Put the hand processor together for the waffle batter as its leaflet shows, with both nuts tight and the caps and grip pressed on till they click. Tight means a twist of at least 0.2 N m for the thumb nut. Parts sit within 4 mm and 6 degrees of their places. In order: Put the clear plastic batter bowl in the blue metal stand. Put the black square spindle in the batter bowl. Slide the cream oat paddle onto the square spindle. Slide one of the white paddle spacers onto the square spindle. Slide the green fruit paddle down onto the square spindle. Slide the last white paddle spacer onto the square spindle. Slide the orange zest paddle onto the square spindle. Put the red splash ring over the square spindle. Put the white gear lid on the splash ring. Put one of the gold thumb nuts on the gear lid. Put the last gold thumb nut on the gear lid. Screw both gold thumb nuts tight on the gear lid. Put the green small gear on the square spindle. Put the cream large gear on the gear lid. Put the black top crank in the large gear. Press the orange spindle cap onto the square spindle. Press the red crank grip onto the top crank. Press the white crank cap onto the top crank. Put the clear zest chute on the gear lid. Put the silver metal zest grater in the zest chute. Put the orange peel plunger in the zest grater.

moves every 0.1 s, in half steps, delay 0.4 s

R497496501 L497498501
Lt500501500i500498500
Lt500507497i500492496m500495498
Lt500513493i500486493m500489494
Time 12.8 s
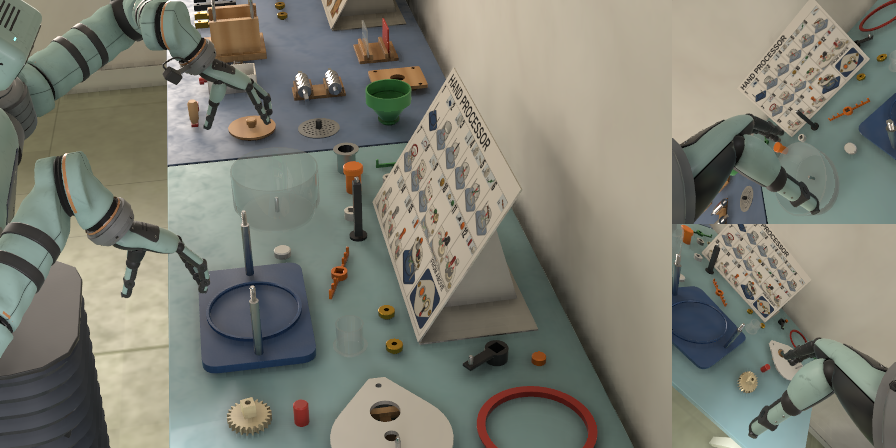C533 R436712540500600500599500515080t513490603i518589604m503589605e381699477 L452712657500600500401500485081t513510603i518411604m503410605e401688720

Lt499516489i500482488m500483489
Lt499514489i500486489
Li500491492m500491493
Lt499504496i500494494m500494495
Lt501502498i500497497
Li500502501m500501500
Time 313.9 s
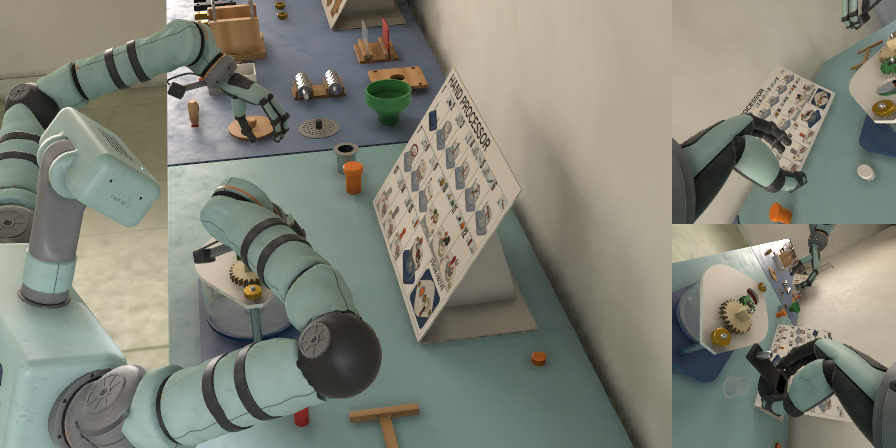C533 R474722569536593504515490598029t512514604i520557605m505556605e492682483 L464720658524597490411526538038t513486604i520436605m505435605e365706662

R491498513
hold
R499496497
hold
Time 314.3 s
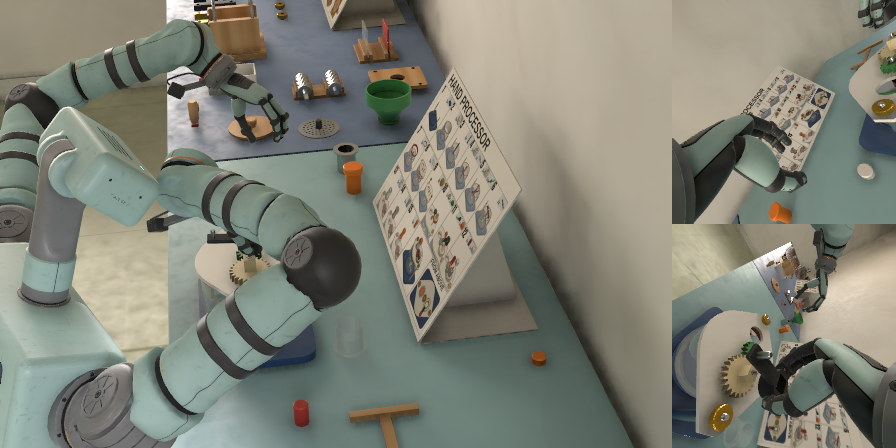C533 R460722584536593504515490598029t512514604i520557605m505556605e488677502 L463720658524597490411526538038t513486604i520436605m505435605e365706662

hold
hold
R501498496
hold
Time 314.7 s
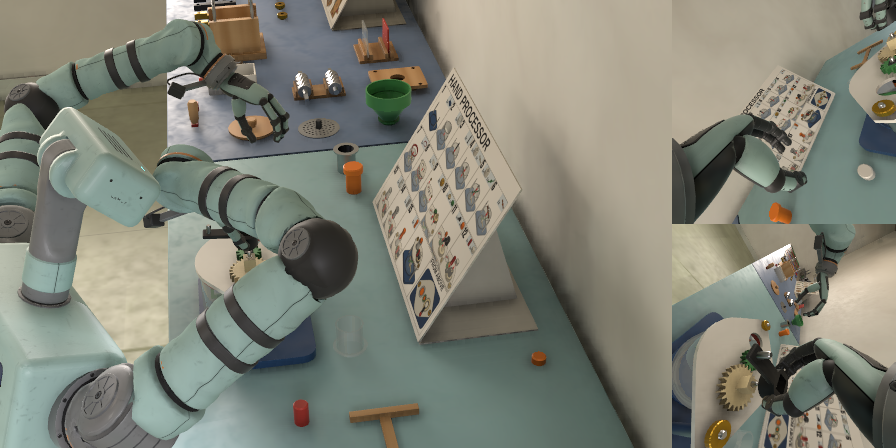C533 R460722585535593505515489598029t512514604i520557605m505556605e488677502 L463720658524597490411526538038t513486604i520436605m505435605e365706662

R501496496
hold
hold
R502512497503492509500
R505526496503488517500
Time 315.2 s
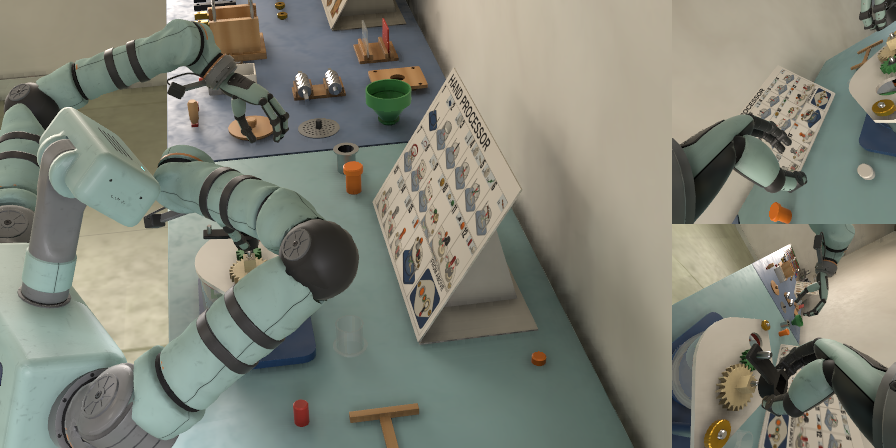C533 R460722585535593505515489598029t512514604i520557605m505556605e488677502 L463720658524597490411526538038t513486604i520436605m505435605e365706662

R508524496501492513500
R503516495501496506500
R498510496
R497506498
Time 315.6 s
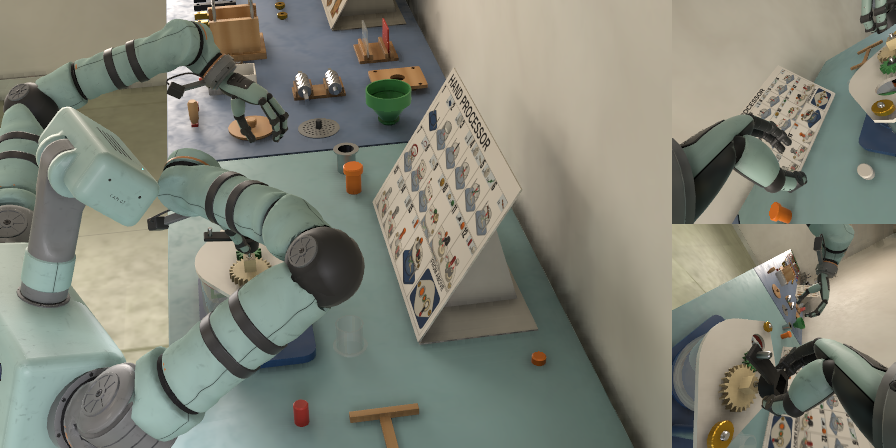C533 R461725585529595508510489599029t512514604i520557605m505556605e492681500 L463720658524597490411526538038t513486604i520436605m505435605e365706662

R497502501
R496498499
R494498501
R493498503498500499500
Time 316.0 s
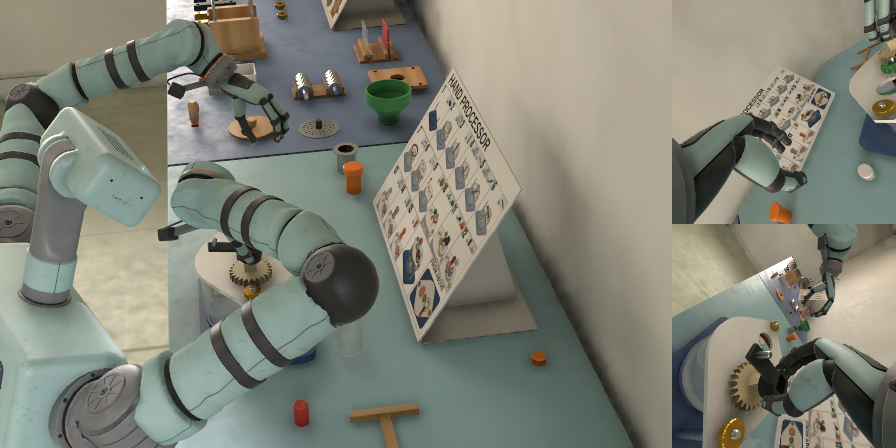C533 R461728585526596508509489599029t512514604i520557605m505556605e494684500 L463720658524597490411526538038t513486604i520436605m505435605e364706662

R492498502494500491500
R493498500490500486500
R493498500488500485500
R493500500487500484500
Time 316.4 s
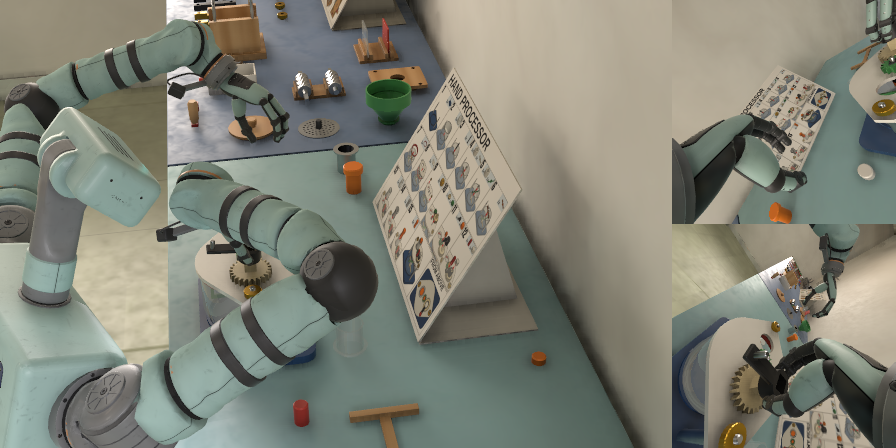C533 R460729586527596508509490599029t512514604i520557605m505556605e493684501 L464720658524597490411526538038t513486604i520436605m505435605e365706662

R496504499490500486500
R497506498492500490500
hold
hold
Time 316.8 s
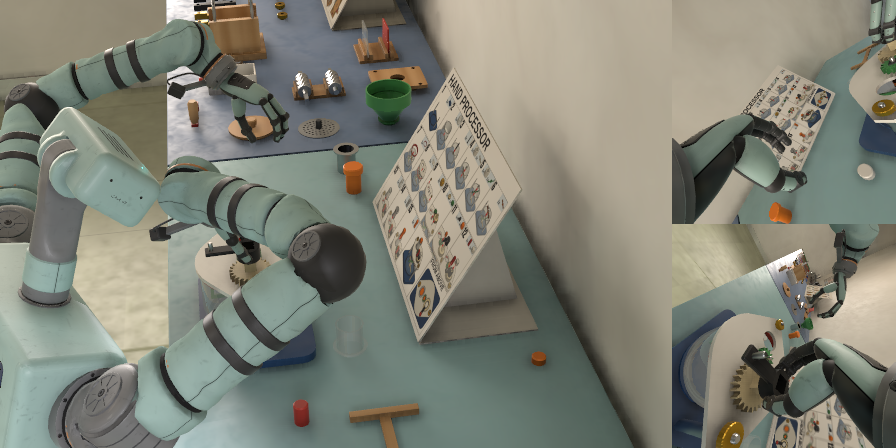C533 R460729586538593500508497600029t511514604i520557605m505556605e489679507 L464720658524597490411526538038t513486604i520436605m505435605e364706662

R499490497495500504500
R499476497491500506500t504515498
R500470500486502510500
R502474501483502515500
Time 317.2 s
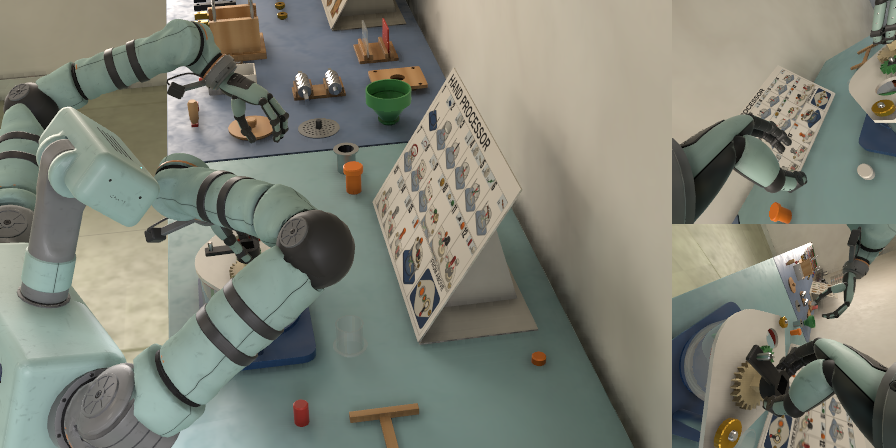C533 R460729586542591497508500600029t511514604i520557605m505556605e487678508 L463720658524597490411526538038t513486604i520436605m505435605e365706662

R501478503483502515500
R501482503484502513500t500515497
R502488501490500508500
hold
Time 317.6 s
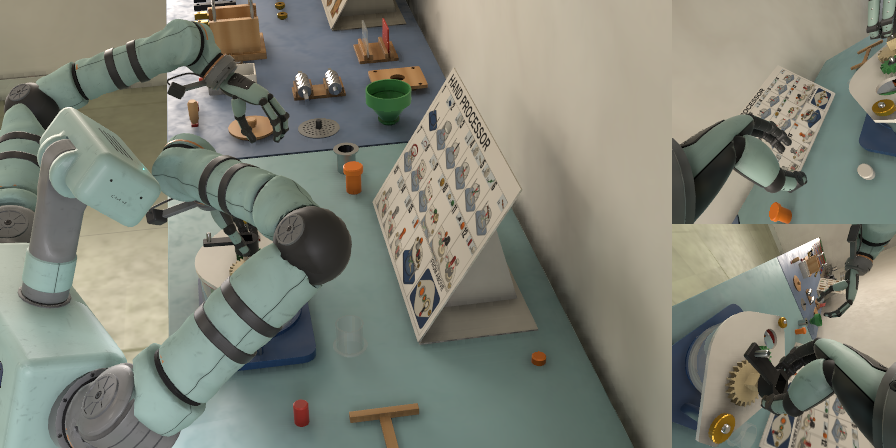C533 R460724587535593487509511599029t514514605i520557605m505555605e486676509 L463720658524597490411526538038t513486604i520436605m505435605e364706662

hold
hold
hold
R502510497502496504500
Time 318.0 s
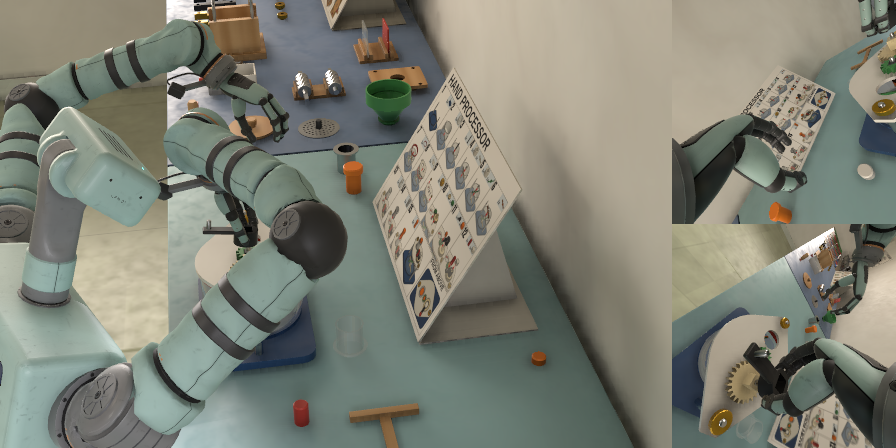C533 R460722587529593479508519598029t513514605i520557605m505555605e485676511 L463720658524597490411526538038t513486604i520436605m505435605e365706662

R507522497504492508500
R507520500503494507500
R503516499
R498510499
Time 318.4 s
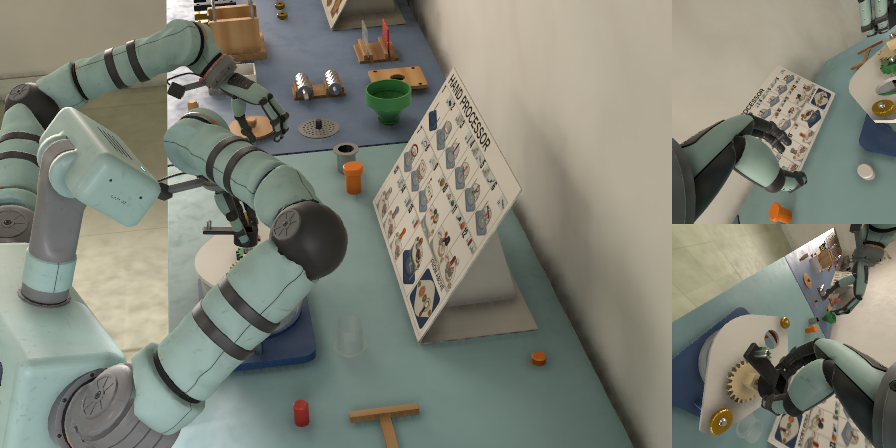C533 R460723587529594480508519598029t513514605i520557605m505555605e485676511 L463720658524597490411526538038t513486604i520436605m505435605e365706662

R497506498
R496502495
R496500492
R497498491
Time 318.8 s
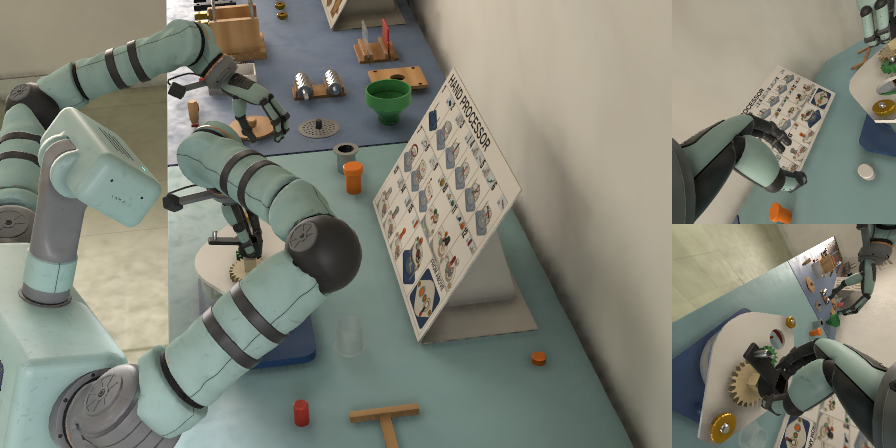C533 R461728588526595482504518598029t513514605i520557605m505555605e489681510 L464720658524597490411526538038t513486604i520436605m505435605e364706662

R494496491503500499500
R494496491508500496500
R494498491514500490500
R494498491516500487500
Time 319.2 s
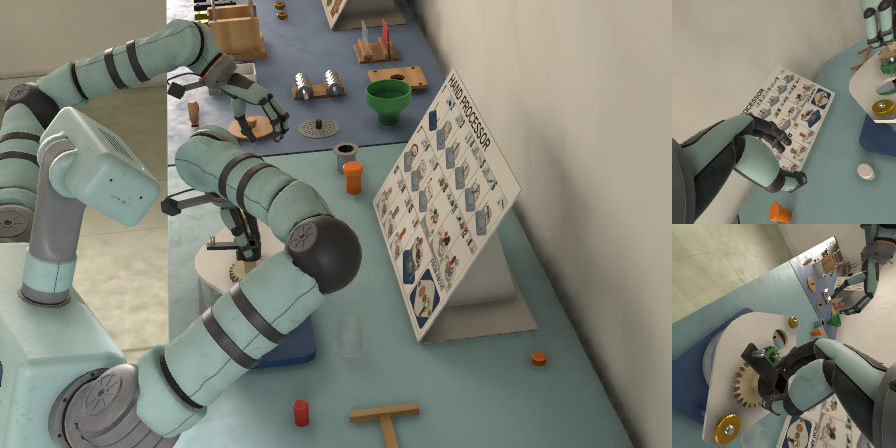C533 R461729587526595482504518598029t513515605i520558605m505556605e489681510 L464720658524597490411526538038t513486604i520436605m505435605e365706662

R494498491516500487500
R494502494514500490500
R496504495510500492500
hold
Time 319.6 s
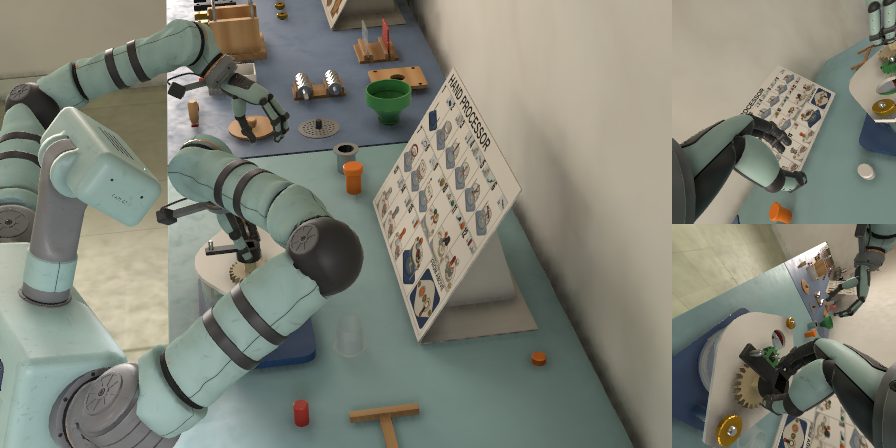C533 R460729586532594490504509600029t513515604i520558605m505556606e489680508 L464720658524597490411526538038t513486604i520436605m505435605e364706662

hold
R499504497500502500500
R499510497500504500500
R499512497499504502500
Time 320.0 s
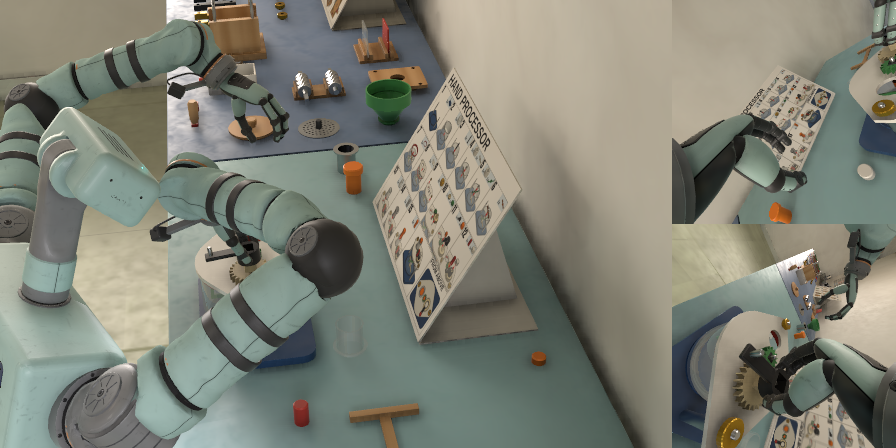C533 R460730586538592498505501600029t512515604i520558605m505556606e489680507 L464720658524597490411526538038t513486604i520436605m505435605e364706662

R499510497499504502500
R499508497
R499506497
R499504497
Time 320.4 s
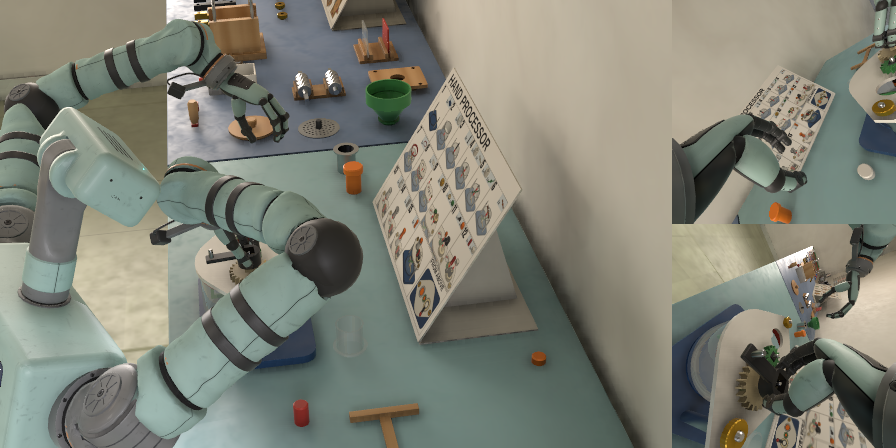C533 R460732586538592497507501600029t512515604i520558605m505556606e489680507 L464720658524597490411526538038t513486604i520436605m505435605e364706662

hold
hold
Rt501511498i499494499m500495498
Rt500504500i500498500m500498500
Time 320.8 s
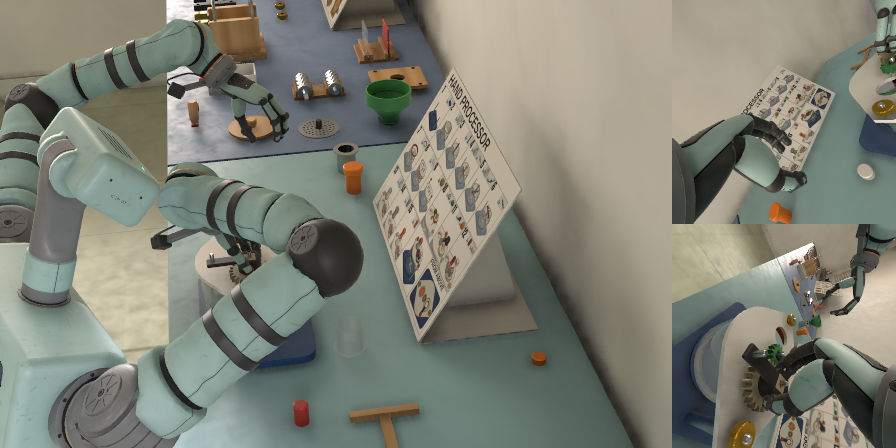C533 R460734586537593496508501600029t512515604i520558605m505556606e490681509 L463720658524597490411526538038t513486604i520436605m505435605e364706662

Rt500499500i500501500m500501500
Rt500499500i500501500m500501500 L499496497
Rt500499500i500502500m500502500
Rt500498500i500503500m500503500
Rt500495500i500506500m500507500
Rt501494500i500509500m500511500
Rt501497500
Rm500505499
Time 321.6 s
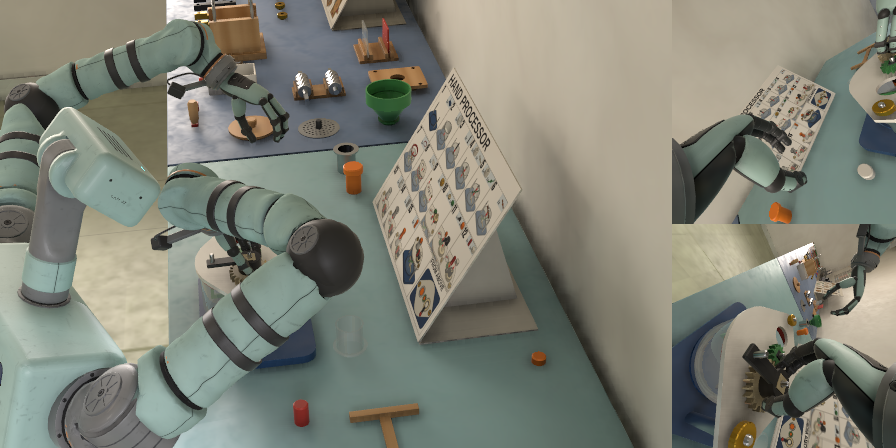C533 R460734586537593496508502600034t512512605i520560605m505559606e490681509 L464720658524597490411526538038t513486604i520436605m505435605e365706662

Rt500501500
hold
hold
hold
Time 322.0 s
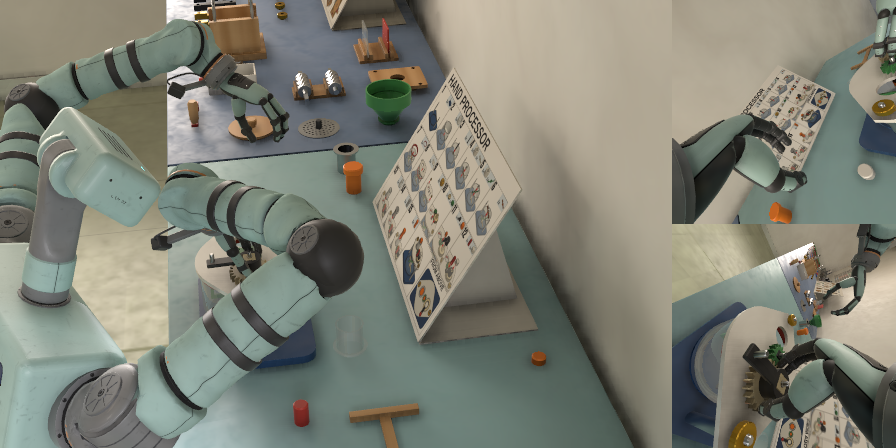C533 R460734586537593496508502600048t513508605i520569605m505569605e490681509 L464720658524597490411526538038t513486604i520436605m505435605e365706662

R499492497
R498476496
R498460496
R498450499
R498450499
R499468497
hold
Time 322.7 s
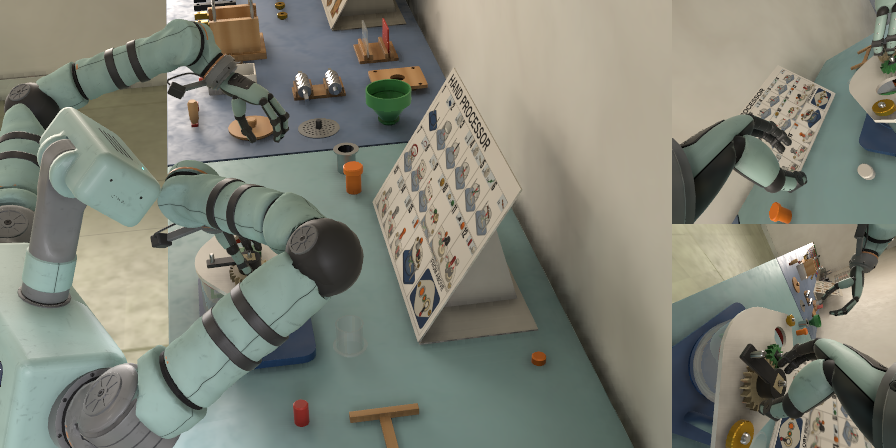C533 R460731586537593496508502600048t513509605i520569605m505569605e489679507 L464720658524597490411526538038t513486604i520436605m505435605e365706662

R499496497
hold
R502498494t500503500i500497500m500497500
R521504487502502501500t500505500i500495500m500495500
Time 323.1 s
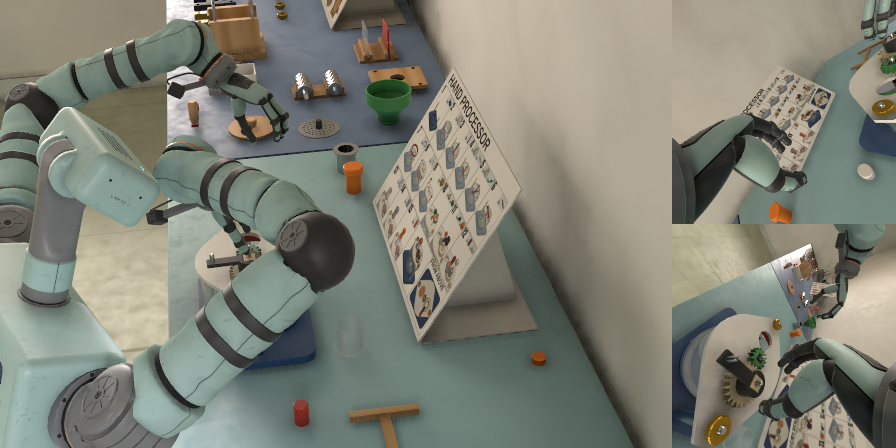C533 R460723586537593496508502600048t513509605i520569605m505569605e487677506 L463720658524597490411526538038t513486604i520436605m505435605e365706662

R543510479502504501500t500505500i500495500
R564518459501508503500t500501500i500499500m500499500
R580522438501514506500t500506500i500497500m500498500
R587526421502520508500t500501500i500499500m500500501
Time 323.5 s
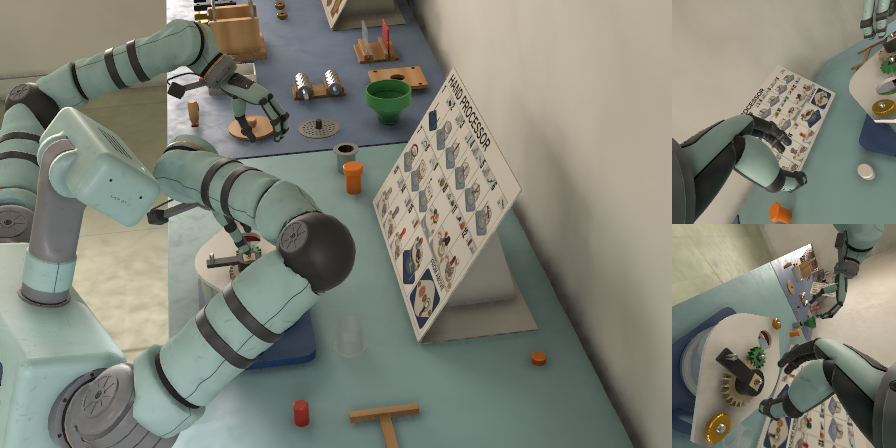C533 R462724585537593496509501600043t513511605i520567605m505567605e488678504 L463720658524597490411526538038t513486604i520436605m505435605e365706662

R591528412502524511500t500505499i500497500m500497500
R595528412504528512500t500499500i499500500m500499500
R599528417504532512500t500499500i500501500
R607530430503534514500i500501500
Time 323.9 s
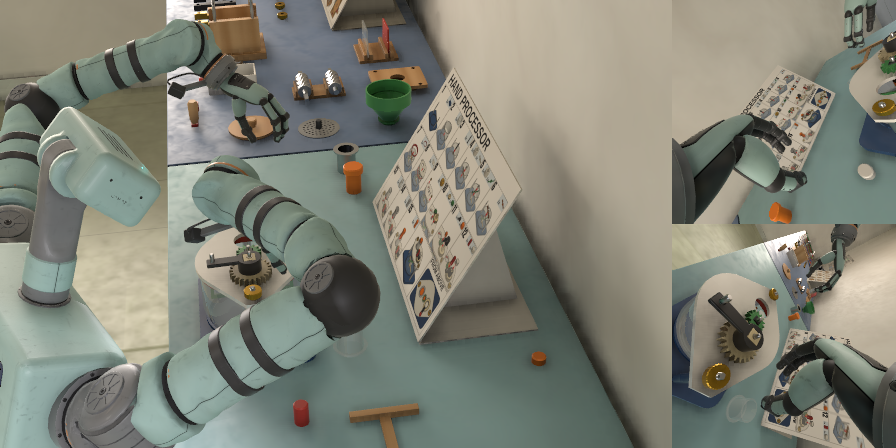C533 R479729573532594494519500598036t513515605i520563605m505565605e495686487 L464720658524597490411526538038t513486604i520436605m505435605e365706662

R616532446504536515500
R624534470508538513500e503528481
R627532494509536511500e512518511
R626530517509534511500
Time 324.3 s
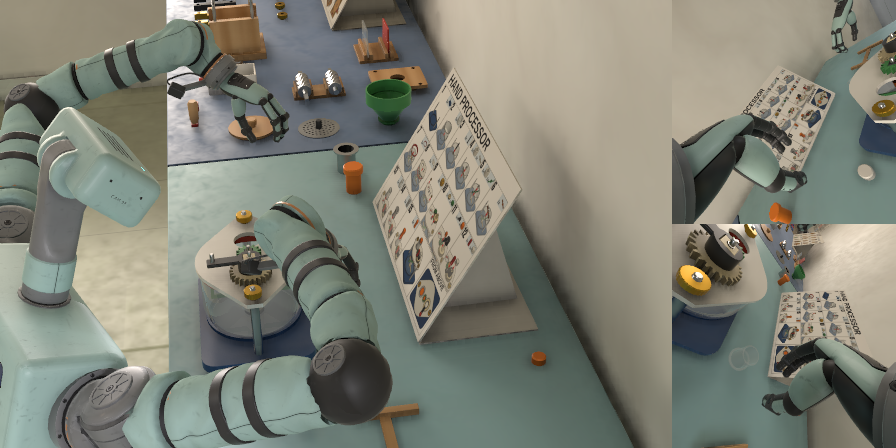C533 R501737556520598491540500591035t513515604i520564605m505563605e495696465 L464720658524597490411526538038t513486604i520436605m505435605e364706662

R626530532509532508500
R625530541510528507500
R618528543509524504500
R609526535509520501500
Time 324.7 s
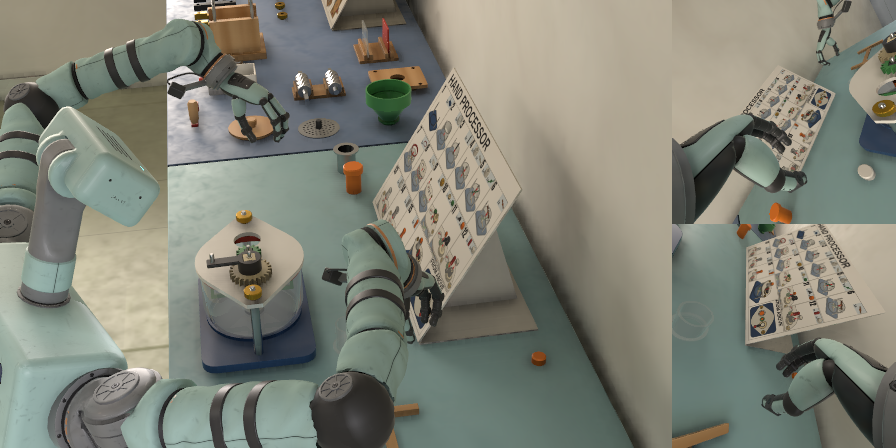C533 R529744554506600493564501577036t513515604i520564605m505563605e497701465 L464720658524597490411526538038t513486604i520436605m505435605e364705662

R597524527507514500500
R575518514504508498500
R551512503
R524504500
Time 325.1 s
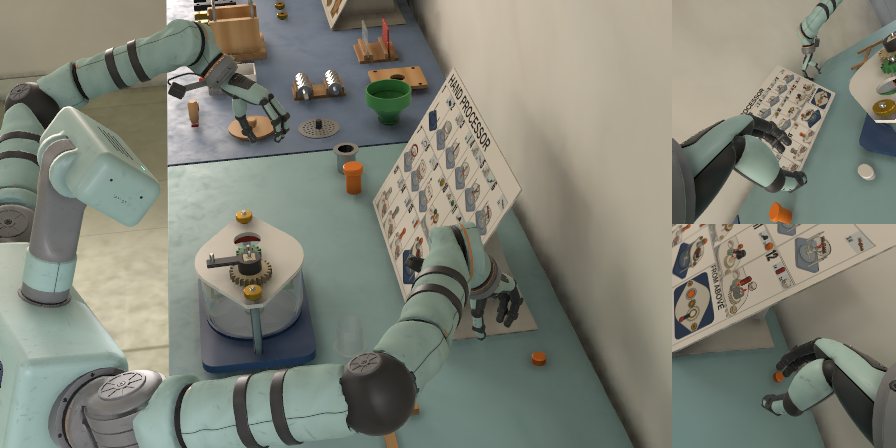C533 R555751562499600498577502564036t513515604i520564605m505563605e504708481 L464720658524597490411526538038t513486604i520436605m505435605e364705662

R504498501
hold
hold
hold
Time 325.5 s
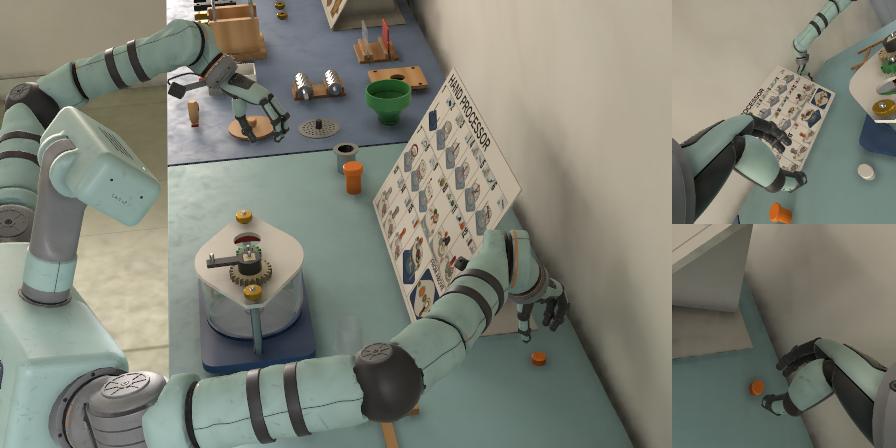C533 R567755564499600500579501561036t513515604i520564605m505563605e505712489 L464720658524597490411526538038t513486604i520436605m505435605e364705662

hold
R497496501
hold
R497496501
hold
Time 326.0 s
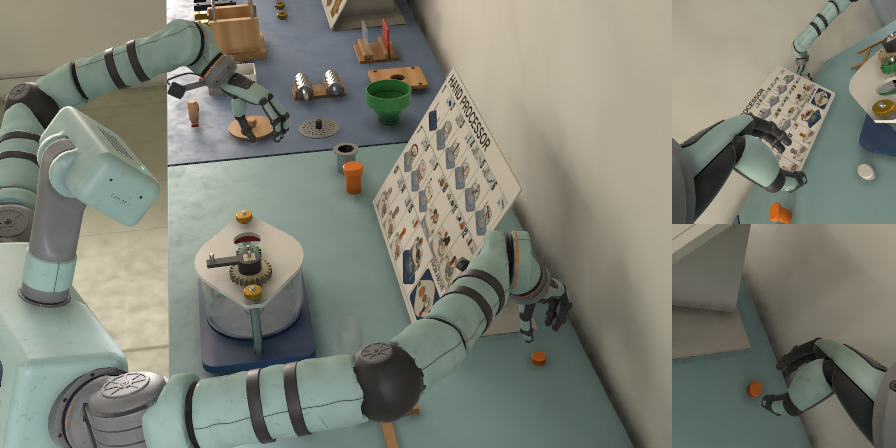C533 R567755564500600500579500561036t513515604i520564605m505563605e505712489 L464720658524597490411526538038t513486604i520436605m505435605e364705662

hold
hold
R498520499
R498542499
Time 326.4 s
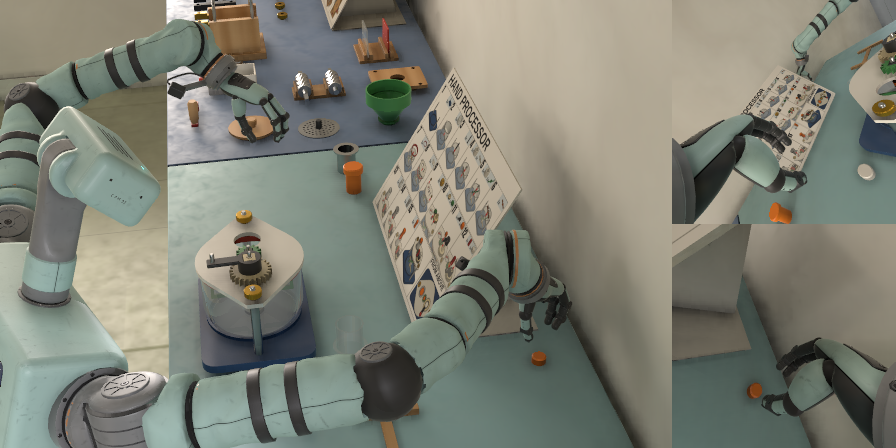C533 R567755565500600500579500561036t513515604i520564605m505563605e505712490 L464720658524597490411526538038t513486604i520436605m505435605e364705662

R498546499
R498542499e503518509
R498532499e502514511
R497522498e502514508
R497510498
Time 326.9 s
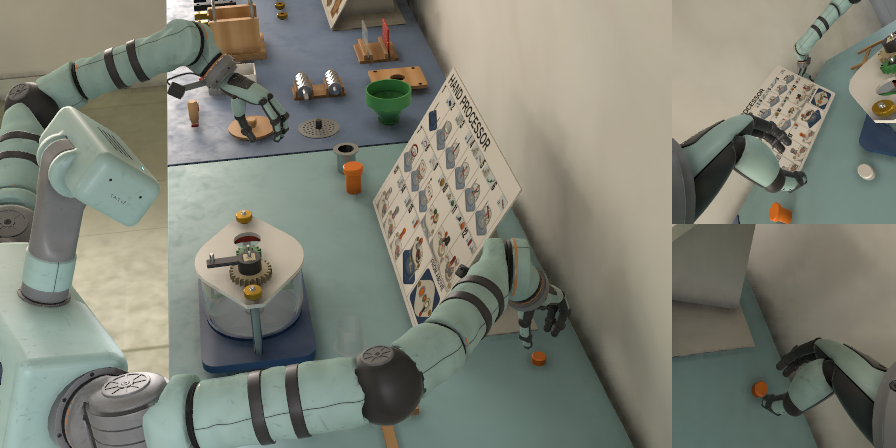C533 R568761565500600500579500561036t513515604i520564605m505563605e506716490 L464720658524597490411526538038t513486604i520436605m505435605e364705662

hold
hold
Rt500503500i500497500m500497500
Rt500505500i500495500m500495500
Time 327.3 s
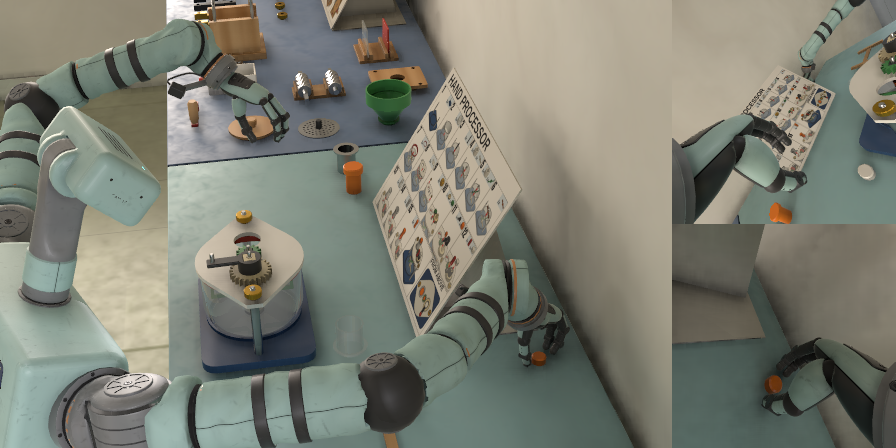C533 R568768565500600500579500561036t513515604i520564605m505563605e506717490 L464720658524597490411526538038t513486604i520436605m505435605e364705662

Rt500505500i500495500m500495500
Rt500505500i500495500m500495500
Rt500504500i500495500m500495500
Rt500504500i500495500m500495500
Rt500504500i500495500m500495500
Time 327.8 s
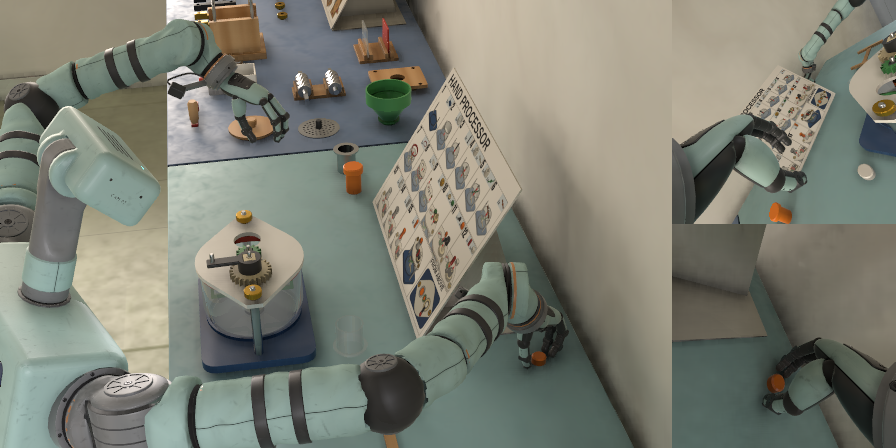C533 R568768565500600500579500561029t513518604i520560605m505560605e506718490 L464720658524597490411526538038t513486604i520436605m505435605e364705662

Rt500504500i500495500m500495500
Rt500501500i500499500m500499500
Rt500505499i500498499m500498499
Rt500510497i499497498m500497498
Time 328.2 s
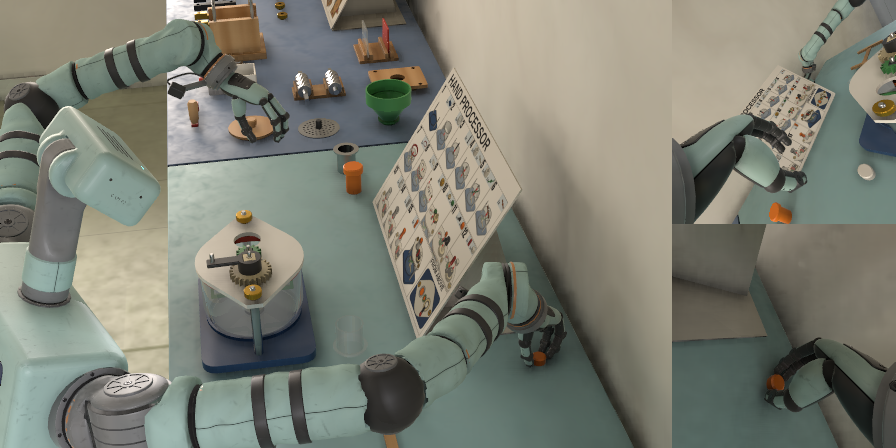C533 R568768565500600500579500561019t513523605i520554605m505554605e506718490 L464720658524597490411526538038t513486604i520436605m505435605e364705662

Rt501512496i499495498m500495497
hold
Ri499494499m500494498
hold
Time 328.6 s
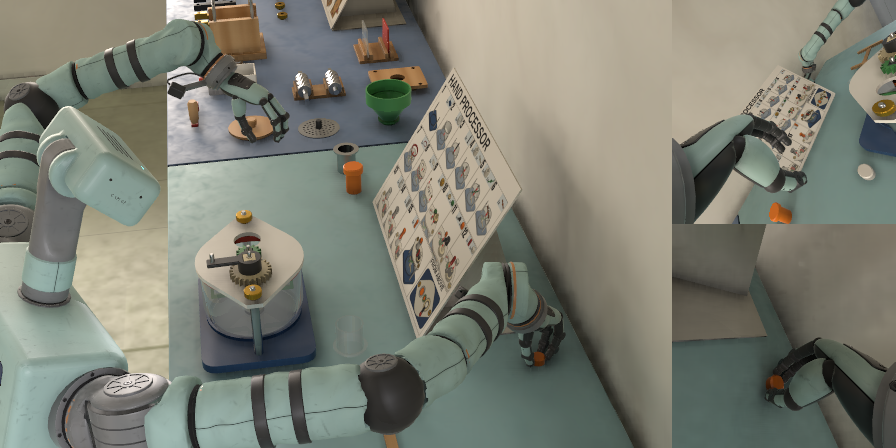C533 R568768565500600500579500561016t513524605i520553605m505552605e506718490 L464720658524597490411526538038t513486604i520436605m505435605e364705662

hold
hold
hold
R499494497
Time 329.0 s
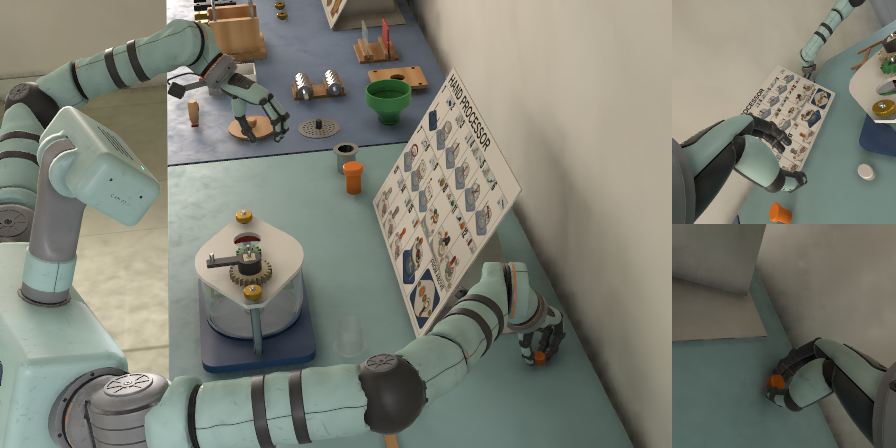C533 R568768565500600500579500561015t513525604i520553605m506552605e506718490 L464720658524597490411526538038t513486604i520436605m505435605e364705662

R499474497
R497450498
R493428496500498500500
R487410494500494500500
R474394485500486500500
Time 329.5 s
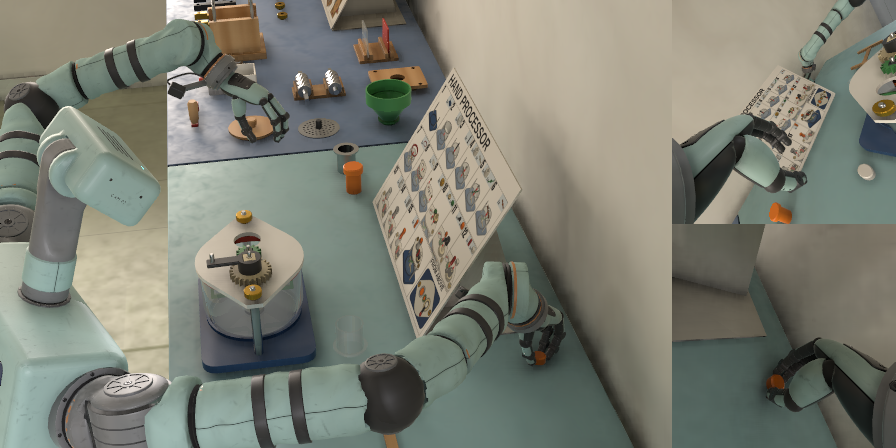C533 R568768565500600500579500561015t513524604i520552605m506552605e506717490 L464720658524597490411526538038t513486604i520436605m505435605e364705662

R458384476500476500500
R437386472500468500500e487454465
R421394471499462502500
R405408472501458503500
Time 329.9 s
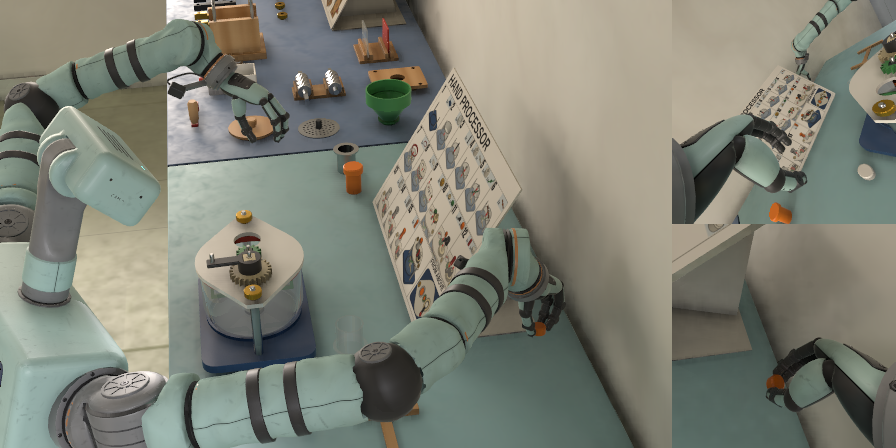C533 R565748564501600500575500566015t513524604i520552605m506552605e505709487 L464720658524597490411526538038t513486604i520436605m505435605e364705662

R393420476501454503500
R383432484499452502500
R377442492499450502500
R372454503498448503500
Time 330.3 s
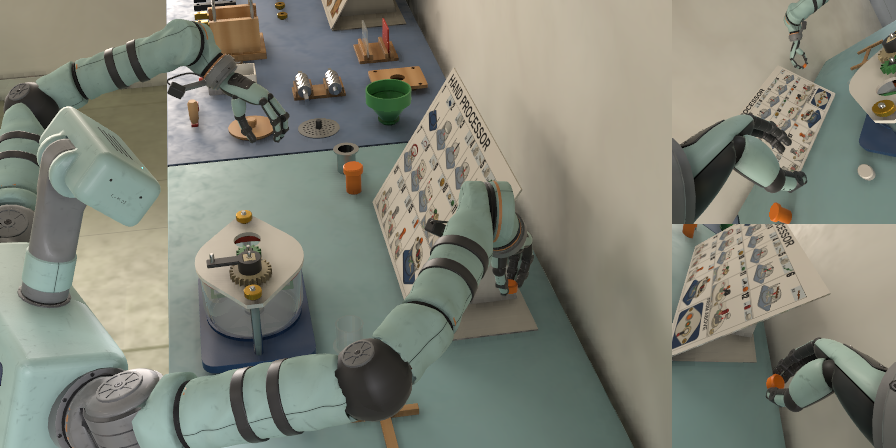C533 R549725558501600500555499584015t513524604i520552605m506552605e501701476 L464720658524597490411526538038t513486604i520436605m505435605e364705662

R370464514499446504500
R369474525499446504500e499486516
R369482537499446502500e504484534
R373490549499446502500e510490553
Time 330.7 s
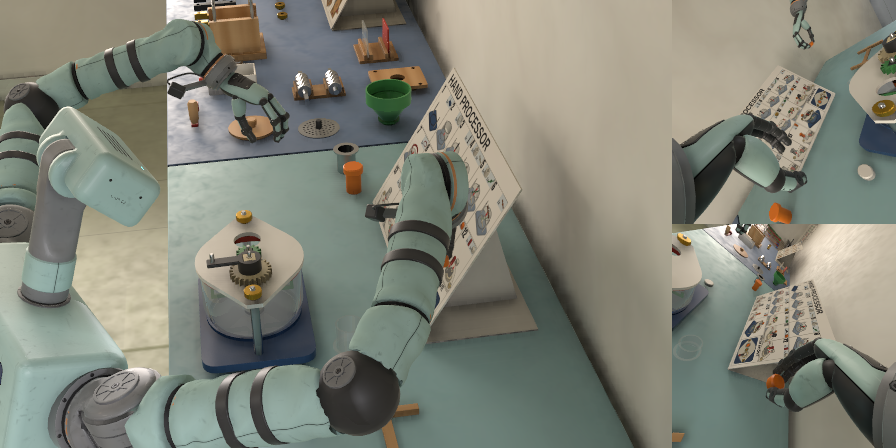C533 R522713556502600500520500598015t513524604i520552605m506552605e497697469 L464720658524597490411526538038t513486604i520436605m505435605e364705662

R378498560499446504500e514494572
R385510570499446504500
R391516579501446503500
R400528587501448503500
